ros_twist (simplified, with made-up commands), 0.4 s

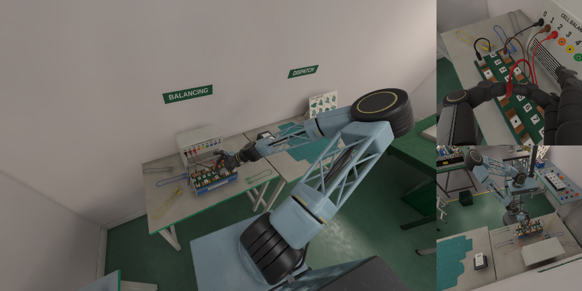R 551 7 200, 38 62 -69, 87 -48 4, 5, tips 0 -16 156, 30 96 176, 0 13 158, -30 96 176. Camera 17 176 953, 67 -23 -71, -33 -94 0

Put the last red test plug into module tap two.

twist: {linear: {x: -0.036, y: 0.104, z: 0.010}, angular: {x: 0.40, y: -0.17, z: -0.07}}
gripper: {position: 0.000}
thumb: {thumb_x: 0.000, thumb_y: 0.000, thumb_z: 0.000}
index: {index_x: 0.000, index_y: 0.000, index_z: 0.000}
middle: {middle_x: 0.000, middle_y: 0.000, middle_z: 0.000}
ring: {ring_x: 0.000, ring_y: 0.000, ring_z: 0.000}
